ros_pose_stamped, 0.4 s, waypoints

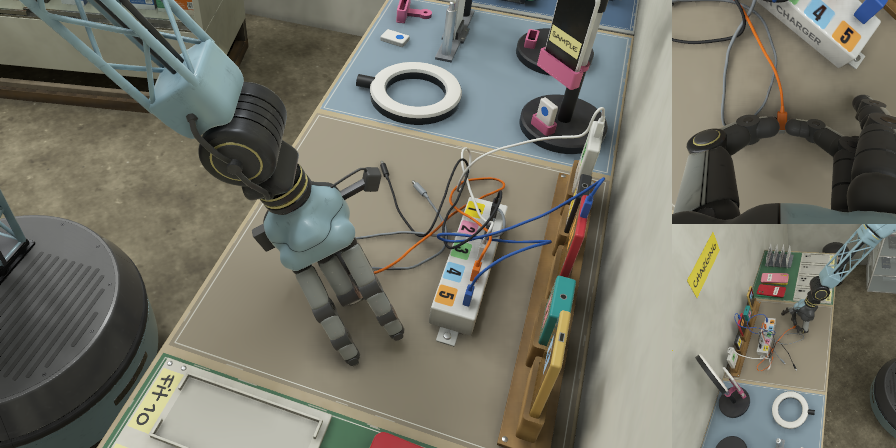R 854 -68 15, 39 15 -91, 52 -85 8, 6, tips 0 -18 157, 30 97 175, 0 12 158, -30 108 169. Camera 1022 -598 721, -23 64 -73, 94 33 -1
pose: {position: {x: 0.8536, y: -0.0678, z: 0.0152}, orientation: {x: -0.937, y: -0.273, z: -0.216, w: 0.019}}
gripper: {position: 0.0062}
thumb: {thumb_x: 0.0000, thumb_y: -0.0179, thumb_z: 0.1570}
index: {index_x: 0.0303, index_y: 0.0974, index_z: 0.1751}
middle: {middle_x: 0.0000, middle_y: 0.0116, middle_z: 0.1585}
ring: {ring_x: -0.0303, ring_y: 0.1077, ring_z: 0.1689}

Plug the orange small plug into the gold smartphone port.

pose: {position: {x: 0.8007, y: -0.0857, z: 0.0140}, orientation: {x: -0.938, y: -0.272, z: -0.215, w: 0.023}}
gripper: {position: 0.0000}
thumb: {thumb_x: 0.0000, thumb_y: -0.0130, thumb_z: 0.1559}
index: {index_x: 0.0303, index_y: 0.0950, index_z: 0.1759}
middle: {middle_x: 0.0000, middle_y: 0.0045, middle_z: 0.1560}
ring: {ring_x: -0.0303, ring_y: 0.0985, ring_z: 0.1742}
